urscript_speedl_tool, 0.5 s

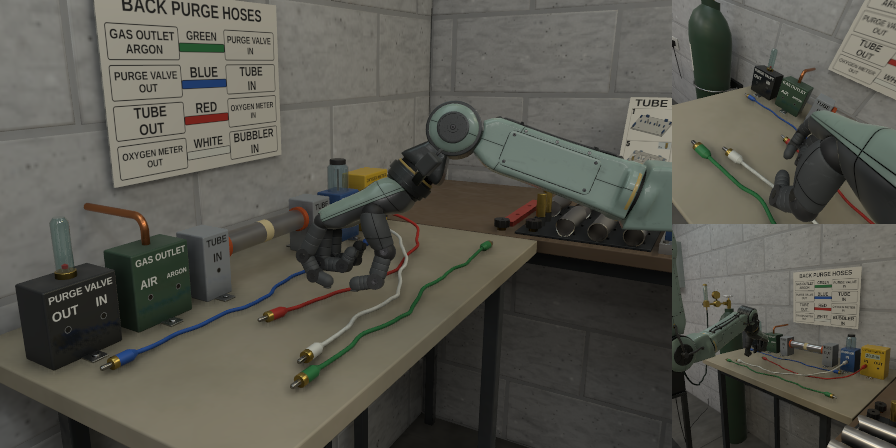R 3 292 762, -13 96 -25, -94 -4 33, 10, tips 22 36 128, 23 77 130, 8 53 89, -13 49 80. Base. Camera 1207, 0 25 97, 100 1 0

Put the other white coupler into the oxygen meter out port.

speedl(in_tool([0.095, 0.001, 0.068, -0.05, 0.16, 0.34]), a=5)
rq_move(233)
set_thumb([0.000, 0.000, 0.000])
set_index([0.000, 0.000, 0.000])
set_middle([0.000, 0.000, 0.000])
set_ring([0.000, 0.000, 0.000])
set_base([0.000, 0.000, 0.000])
